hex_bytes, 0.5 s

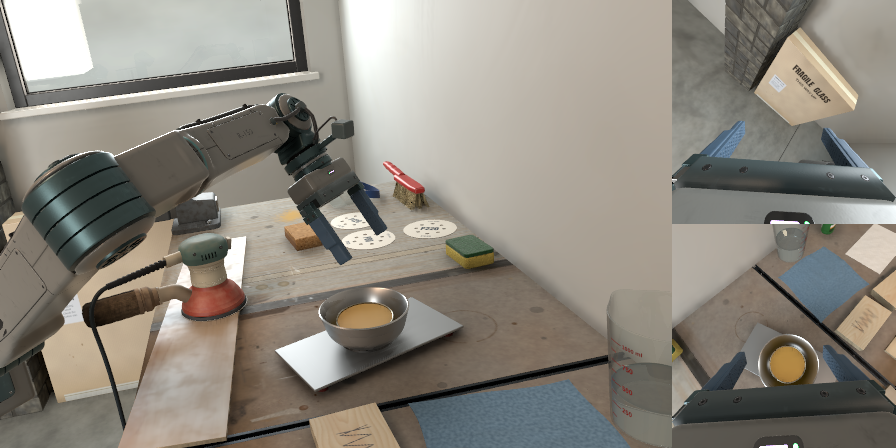R 3 315 821, 48 84 -27, -48 -1 -88, 110. L -1049 310 1583, -14 73 67, 68 -42 60, 110. Camera 496, -4 33 94, 99 11 0

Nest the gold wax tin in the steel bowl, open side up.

done
